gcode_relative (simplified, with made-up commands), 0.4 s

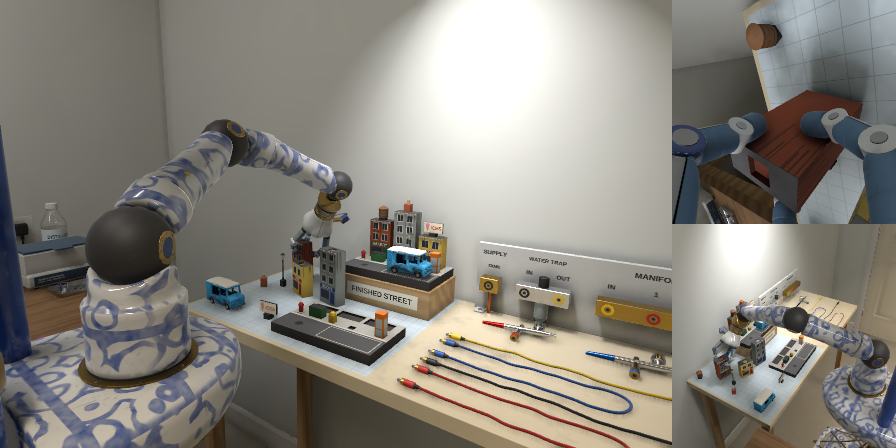R 672 238 900, 15 60 -79, -65 -54 -53, 36, tips 0 -24 146, 21 11 146, -27 16 148. Base. Camera -205 -575 1206, 77 61 -19, 62 -78 1

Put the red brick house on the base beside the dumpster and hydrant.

G91 G1 X-0.1 Y0.1 Z15.4 A0.0 B0.0 C0.0 S21.5
M100 (index) -0.3 1.2 -0.1
